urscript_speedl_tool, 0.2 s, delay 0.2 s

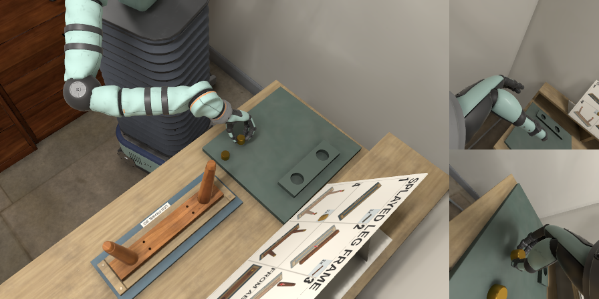R 64 958 639, 15 94 -29, 90 0 44, 18, tips 13 22 105, 19 52 106, 3 52 105. L 176 659 914, 1 39 -92, -98 -18 -9, 81, tips 13 10 103, 18 -89 104, 3 -89 105. Camera 1012, 2 85 53, 100 -2 0

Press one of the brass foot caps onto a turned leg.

speedl(in_tool([-0.135, -0.115, -0.110, 0.21, 0.00, 0.05]), a=5) # right
rq_move(245) # right
set_thumb([0.000, 0.010, -0.005]) # right
set_index([-0.005, -0.005, 0.000]) # right
set_middle([0.000, 0.000, 0.000]) # right
speedl(in_tool([0.000, 0.000, 0.000, 0.00, 0.00, 0.00]), a=5) # left
rq_move(0) # left
set_thumb([0.000, 0.000, 0.000]) # left
set_index([0.000, 0.000, 0.000]) # left
set_middle([0.000, 0.000, 0.000]) # left
